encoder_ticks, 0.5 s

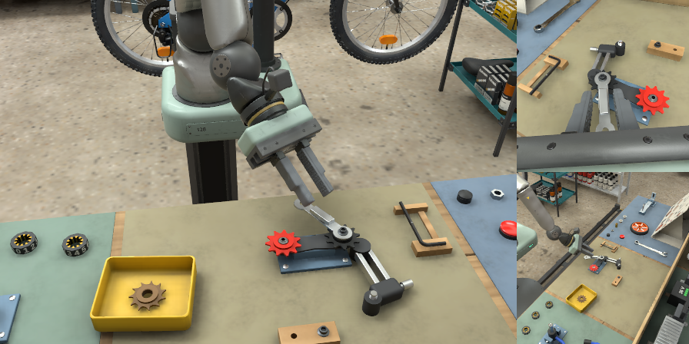R joints -1 16 5 128 -48 -26 -150, 583 130 951, 72 42 -55, 50 -87 0, 26. Torso joints 440. Base. Camera 1128 -21 1426, -78 10 -62, 13 99 -1
2041,2234,2110,3505,1503,1751,340,26,440,0,0,2048

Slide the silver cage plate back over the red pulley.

2017,2270,2090,3503,1565,1729,282,26,440,0,0,2048
